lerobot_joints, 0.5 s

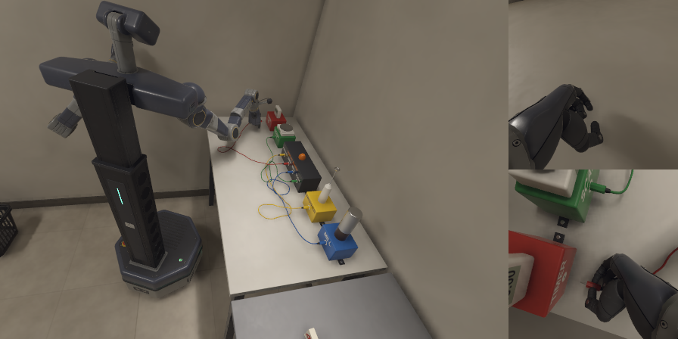R joints 26 54 -20 53 7 -88 163, 662 -417 33, 78 -9 -63, -63 -24 -74, 1, tips 18 34 106, 18 57 108, 6 45 63, -10 43 56, -22 42 51. L joints 97 45 -81 134 -18 -22 64, 476 288 384, 99 0 -17, -17 0 -99, 12, tips 17 -28 107, 17 -67 108, 6 -43 74, -10 -40 66, -22 -39 59. Torso joints 574. Base. Camera -741 -602 872, 74 9 -66, 23 -96 14
{"right_j1.pos": 25.8, "right_j2.pos": 54.0, "right_j3.pos": -20.4, "right_j4.pos": 52.6, "right_j5.pos": 6.9, "right_j6.pos": -87.9, "right_j7.pos": 163.0, "right_grip.pos": 1, "right_thumb_x.pos": 17.7, "right_thumb_y.pos": 34.4, "right_thumb_z.pos": 106.0, "right_index_x.pos": 18.5, "right_index_y.pos": 56.7, "right_index_z.pos": 107.7, "right_middle_x.pos": 6.1, "right_middle_y.pos": 44.7, "right_middle_z.pos": 62.6, "right_ring_x.pos": -9.8, "right_ring_y.pos": 43.3, "right_ring_z.pos": 55.6, "right_little_x.pos": -22.1, "right_little_y.pos": 41.7, "right_little_z.pos": 51.1, "left_j1.pos": 96.5, "left_j2.pos": 45.0, "left_j3.pos": -81.4, "left_j4.pos": 134.1, "left_j5.pos": -18.4, "left_j6.pos": -21.7, "left_j7.pos": 64.0, "left_grip.pos": 12, "left_thumb_x.pos": 16.9, "left_thumb_y.pos": -28.1, "left_thumb_z.pos": 106.5, "left_index_x.pos": 17.2, "left_index_y.pos": -66.8, "left_index_z.pos": 108.2, "left_middle_x.pos": 5.9, "left_middle_y.pos": -43.3, "left_middle_z.pos": 73.7, "left_ring_x.pos": -9.7, "left_ring_y.pos": -40.3, "left_ring_z.pos": 65.6, "left_little_x.pos": -21.5, "left_little_y.pos": -39.4, "left_little_z.pos": 59.1, "t1.pos": 573.6, "forward.pos": 0.0, "left.pos": 0.0, "turn_left.pos": 0.0}

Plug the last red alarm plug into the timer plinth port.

{"right_j1.pos": 25.9, "right_j2.pos": 54.3, "right_j3.pos": -20.3, "right_j4.pos": 51.4, "right_j5.pos": 6.9, "right_j6.pos": -86.9, "right_j7.pos": 162.7, "right_grip.pos": 0, "right_thumb_x.pos": 18.6, "right_thumb_y.pos": 39.8, "right_thumb_z.pos": 103.7, "right_index_x.pos": 19.5, "right_index_y.pos": 50.5, "right_index_z.pos": 104.5, "right_middle_x.pos": 6.1, "right_middle_y.pos": 44.5, "right_middle_z.pos": 63.1, "right_ring_x.pos": -9.9, "right_ring_y.pos": 43.6, "right_ring_z.pos": 55.4, "right_little_x.pos": -21.6, "right_little_y.pos": 41.1, "right_little_z.pos": 51.9, "left_j1.pos": 96.5, "left_j2.pos": 45.0, "left_j3.pos": -81.4, "left_j4.pos": 134.1, "left_j5.pos": -18.4, "left_j6.pos": -21.6, "left_j7.pos": 64.0, "left_grip.pos": 12, "left_thumb_x.pos": 16.1, "left_thumb_y.pos": -28.2, "left_thumb_z.pos": 106.5, "left_index_x.pos": 17.2, "left_index_y.pos": -66.3, "left_index_z.pos": 107.7, "left_middle_x.pos": 5.8, "left_middle_y.pos": -43.5, "left_middle_z.pos": 74.0, "left_ring_x.pos": -9.7, "left_ring_y.pos": -40.3, "left_ring_z.pos": 65.8, "left_little_x.pos": -21.4, "left_little_y.pos": -39.3, "left_little_z.pos": 59.1, "t1.pos": 573.6, "forward.pos": 0.0, "left.pos": 0.0, "turn_left.pos": 0.0}
